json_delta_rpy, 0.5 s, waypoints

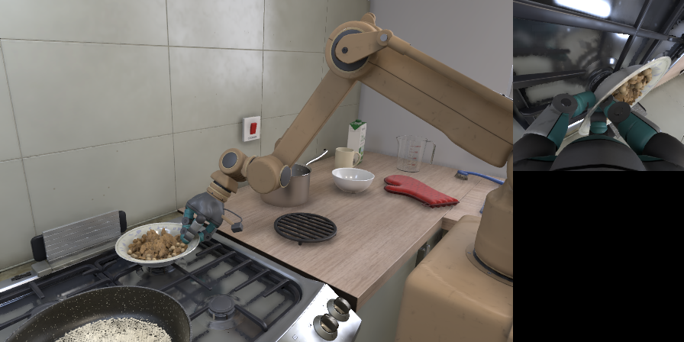R 679 215 41, 20 58 -79, 25 75 62, 1, tips 0 -16 118, 7 4 119, -7 4 118. Camera 11 700 478, 64 -70 -30, -73 -68 2

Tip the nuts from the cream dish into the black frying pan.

{"arm": {"position": {"x": -0.5, "y": -0.3, "z": 13.6}, "rotation": {"roll": 6.7, "pitch": -2.3, "yaw": -0.5}, "grip": 0.13, "thumb": {"thumb_x": 0.0, "thumb_y": 29.1, "thumb_z": -20.4}, "index": {"index_x": -26.8, "index_y": -15.9, "index_z": -34.8}, "middle": {"middle_x": 26.8, "middle_y": -14.9, "middle_z": -33.9}}}
